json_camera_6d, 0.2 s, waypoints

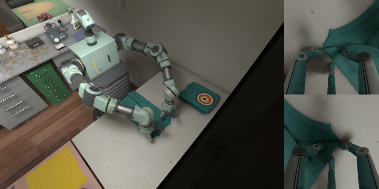R 39 246 932, 11 58 81, -72 61 -34, 48, tips 0 -32 146, 27 16 146, -27 16 146. L 168 138 1008, 1 65 76, -73 53 -44, 47, tips 0 32 146, 27 -16 146, -27 -16 146. Base. Camera 901, -6 -62 -78
{"right": {"position": [0.039, 0.246, 0.932], "rotation": [0.688, 0.541, -0.484, -0.718, 0.606, -0.342], "gripper": 0.048, "thumb": [0.000, -0.032, 0.146], "index": [0.027, 0.016, 0.146], "middle": [-0.027, 0.016, 0.146]}, "left": {"position": [0.168, 0.138, 1.008], "rotation": [0.686, 0.547, -0.480, -0.728, 0.526, -0.440], "gripper": 0.047, "thumb": [0.000, 0.032, 0.146], "index": [0.027, -0.016, 0.146], "middle": [-0.027, -0.016, 0.146]}, "base": [0.000, 0.000, 0.000]}

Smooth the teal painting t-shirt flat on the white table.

{"right": {"position": [0.040, 0.245, 0.933], "rotation": [0.688, 0.543, -0.481, -0.717, 0.609, -0.339], "gripper": 0.010, "thumb": [0.000, -0.013, 0.139], "index": [0.004, 0.002, 0.135], "middle": [-0.004, 0.002, 0.135]}, "left": {"position": [0.167, 0.139, 1.008], "rotation": [0.686, 0.548, -0.480, -0.728, 0.526, -0.439], "gripper": 0.042, "thumb": [0.000, 0.029, 0.146], "index": [0.024, -0.014, 0.146], "middle": [-0.023, -0.013, 0.145]}, "base": [0.000, 0.000, 0.000]}
